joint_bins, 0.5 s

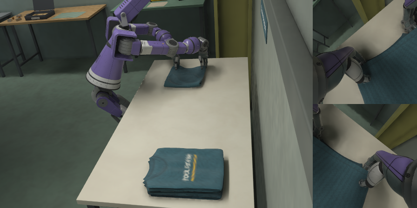R joints 99 -3 -70 27 76 -66 -38, 633 11 820, -13 -25 -96, 43 86 -28, 31, tips 15 22 124, 21 69 125, 4 67 125, -13 66 122. L joints 101 33 -96 109 58 -96 140, 453 97 820, -13 -25 -96, -47 -84 28, 30, tips 15 -23 125, 21 -69 125, 4 -67 126, -13 -68 121. Torso joints 415. Base. Camera -114 -2184 1858, 14 86 -50, 97 -23 -13

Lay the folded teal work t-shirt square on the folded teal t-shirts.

137 105 122 81 135 125 108 40 128 133 128 128 122 129 128 122 128 128 120 128 126 138 134 125 144 148 114 29 128 122 128 128 135 128 128 136 128 128 135 128 127 128 128 128
